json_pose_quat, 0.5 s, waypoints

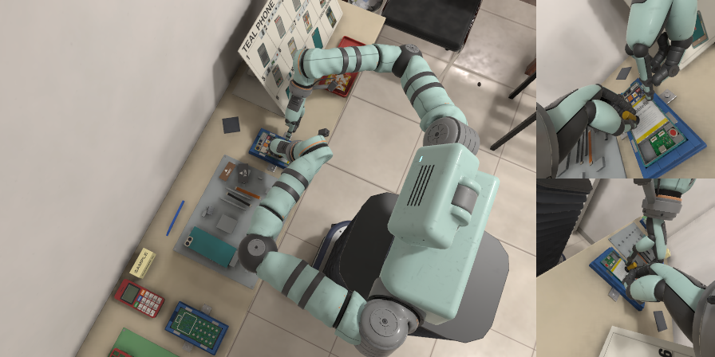R 473 -213 46, 0 0 -100, 5 100 0, 0, tips 27 68 75, 18 89 104, 4 33 53. L 470 -116 36, 0 -7 -100, -100 -2 0, 4, tips 11 -31 104, 21 -48 106, 5 -47 105. Base. Camera 309 306 1257, 13 -26 -96, -91 -42 0
{"right": {"position": [0.473, -0.213, 0.046], "rotation": [0.002, 0.024, 1.000, 0.002], "gripper": 0.000, "thumb": [0.027, 0.068, 0.075], "index": [0.018, 0.089, 0.104], "middle": [0.004, 0.033, 0.053]}, "left": {"position": [0.470, -0.116, 0.036], "rotation": [0.023, 0.714, -0.699, 0.025], "gripper": 0.004, "thumb": [0.011, -0.031, 0.104], "index": [0.021, -0.048, 0.106], "middle": [0.005, -0.047, 0.105]}, "base": [0.000, 0.000, 0.000]}

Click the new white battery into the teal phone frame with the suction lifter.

{"right": {"position": [0.476, -0.190, 0.032], "thumb": [0.027, 0.069, 0.076], "index": [0.018, 0.090, 0.104]}, "left": {"rotation": [0.023, 0.714, -0.700, 0.025], "gripper": 0.000, "thumb": [0.014, -0.042, 0.100], "index": [0.019, -0.040, 0.102], "middle": [0.005, -0.043, 0.103]}}
